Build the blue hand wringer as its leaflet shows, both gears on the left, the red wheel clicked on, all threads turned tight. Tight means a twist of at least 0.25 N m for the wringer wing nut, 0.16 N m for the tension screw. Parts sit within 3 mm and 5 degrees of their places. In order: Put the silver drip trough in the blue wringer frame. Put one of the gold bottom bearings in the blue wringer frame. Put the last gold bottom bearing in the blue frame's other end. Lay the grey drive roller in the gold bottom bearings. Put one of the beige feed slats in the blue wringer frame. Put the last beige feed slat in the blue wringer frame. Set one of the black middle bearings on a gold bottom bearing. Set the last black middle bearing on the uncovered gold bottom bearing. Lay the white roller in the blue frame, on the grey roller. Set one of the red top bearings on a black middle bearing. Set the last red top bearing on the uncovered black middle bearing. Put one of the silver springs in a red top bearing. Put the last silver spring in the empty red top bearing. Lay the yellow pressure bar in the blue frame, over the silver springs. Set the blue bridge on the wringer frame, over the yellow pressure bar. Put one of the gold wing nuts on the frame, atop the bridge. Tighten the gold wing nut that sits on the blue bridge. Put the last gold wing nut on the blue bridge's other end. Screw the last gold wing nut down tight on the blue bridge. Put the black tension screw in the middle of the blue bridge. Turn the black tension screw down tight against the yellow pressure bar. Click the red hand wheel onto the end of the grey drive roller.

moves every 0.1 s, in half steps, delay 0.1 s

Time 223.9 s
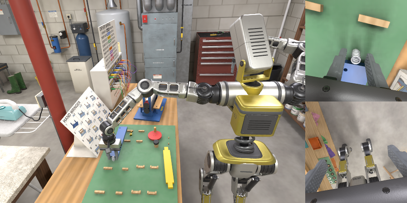C530 R643621543500600500600500491110e706578508 L437702439500600500400500509034e487611476

hold
L500500500
hold
L500492500
L500476500
L503454506500504500500
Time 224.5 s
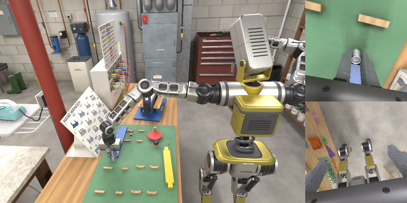C530 R643621543500600500600500491110e706578508 L437702439500600500400500509016e487610476

L509434521500514500500
L520428544500524500500
L530434568500532500500
L536444582501536498500
L538454587499538497500
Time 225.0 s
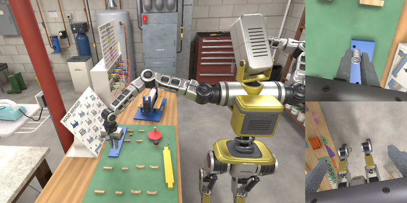C530 R643621543500600500600500491110e706578508 L441686448499600500403499525016e492600489

L538460587499540497500
L537462585500540500500
L536462582500538500500
L534462581501538498500
L534464581501538498500
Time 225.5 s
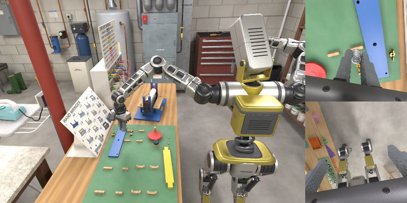C530 R643621543500600500600500491110e706578508 L451674471499600500418499558016e506588506

L535466579500538500500
L535464579500538500500
L535464579501538498500
L533464578501538498500
L533466580500538500500
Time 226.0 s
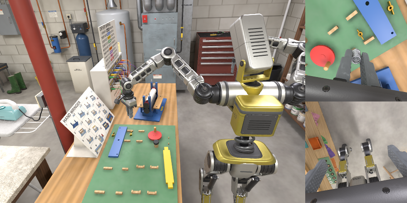C530 R643621543500600500600500491110e706578508 L460664493499600500444500583016e522579516

L534464581500538500500
L534464581500538500500
L534462581500538500500
L536462582501538498500e548482507
L539462586501538498500e546484504
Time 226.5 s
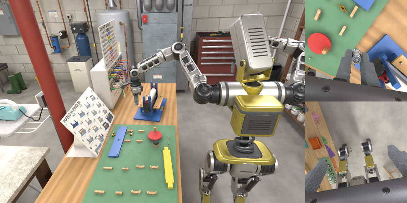C530 R643621543500600500600500491110e706578508 L469655515499600500477500597016e537575522

L537462589500538500500e543490504
L538466592500536500500
L541474594500536500500
L533496578500530500500
L522524552501522498500
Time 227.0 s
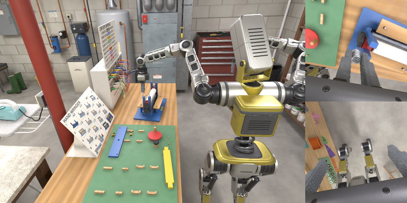C530 R643621543500600500600500491110e706578508 L480645539499600500512500599016e549573524

L511542526501512498500
L503546508
L500542500
L500540500502500501500
L500528500
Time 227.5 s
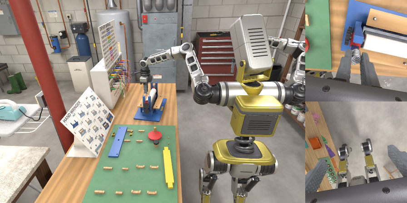C530 R643621543500600500600500491110e706578508 L483656547500600500523500597016e549579527

L500514500
hold
hold
hold
L500502500
L500506500
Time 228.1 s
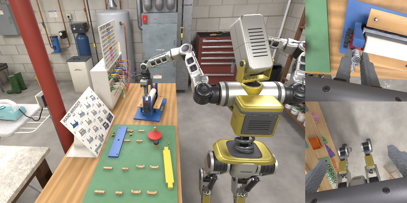C530 R643621543500600500600500491110e706578508 L483659547500600500523500597016e549579528

L500510500
L500512500
L500512500
L500510500
L500510500
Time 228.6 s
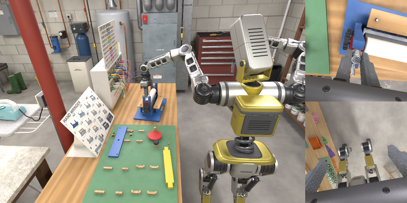C530 R643621543500600500600500491110e706578508 L483661547499600500523500597016e549580528

L500512500
L500512500
L500512500
L500512500
L500512500
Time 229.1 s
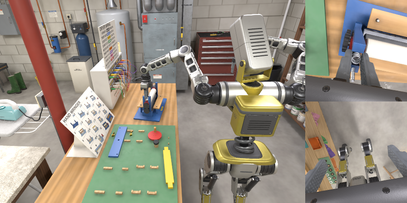C530 R643621543500600500600500491110e706578508 L483665547500600500523500597016e548582529

L500512500
L500510500
L500510500
L500512500
L500512500
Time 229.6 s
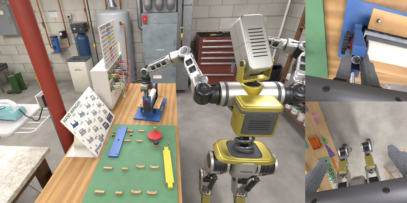C530 R643621543500600500600500491110e706578508 L483668547500600500523500597016e547584529

L500512500
L500510500
L500506500
hold
hold
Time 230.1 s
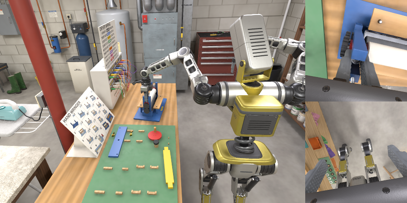C530 R643621543500600500600500491110e706578508 L483670547500600500523500597016e547585530

hold
hold
hold
L502500501
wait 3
L500500500500500500510
L500498500500500500508
hold
hold
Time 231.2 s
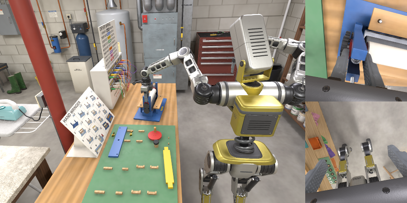C530 R643621543500600500600500491110e706578508 L483670547500600500523500597024e547585530

L500492500
L500476500
L500456500e506476489
L500440500e509468487
L498426490500492500500e513466484
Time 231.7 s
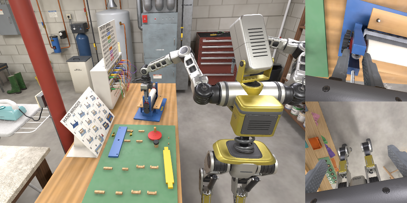C530 R643621543500600500600500491110e706578508 L483665547500600500522500597024e548582529

L495418475498480499500e512464481
L491432448498470499534e508466480
L486462418500466500500e503470481
L486494402500464500500e495478484
L488514399500462500500
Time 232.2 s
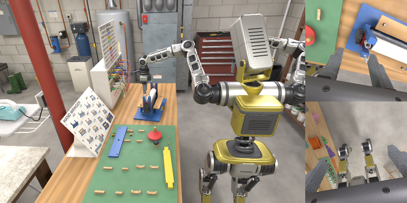C530 R643621543500600500600500491110e706578508 L482648536499600500503500600058e550573524

L496528401498462499500
L504532405497464501500
L512534409499464502500
L517536412500464500500
L522538415500464500500
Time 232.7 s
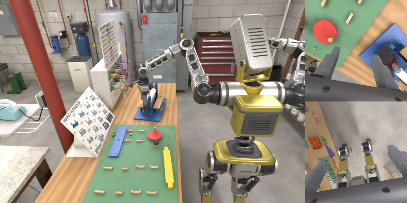C530 R643621543500600500600500491110e706578508 L481654510499600500469500595058e547571522

L523540417498464499500
L527540419498462499500e469498490
L528540420500462500500
L530540421499464502500
L532540422497464501500
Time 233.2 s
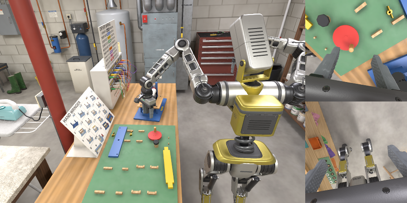C530 R643620543500600500600500491110e706578508 L488665487500600500438500578058e539570519

L532540422498464499500
L533542420500464500500
L533542420500464500500
L535542419500462500500
L535542419500462500500
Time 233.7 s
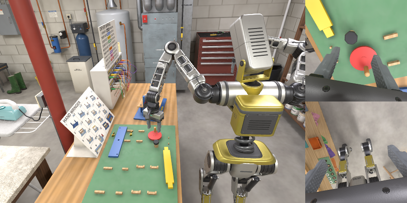C530 R643621543500600500600500491110e706578508 L497677463500600500413500550058e519573509

L535544417500464500500
L536544415498464499500
L536546413498464499500
L536546415500466500500
L534544418500468500500
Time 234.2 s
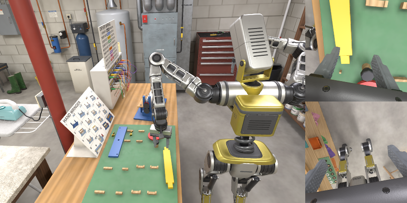C530 R643621543500600500600500491110e706578508 L506688443500600499402500521058e501584495

L529536432499474502500
L522526449499480502500
L512516468500488500500
hold
hold
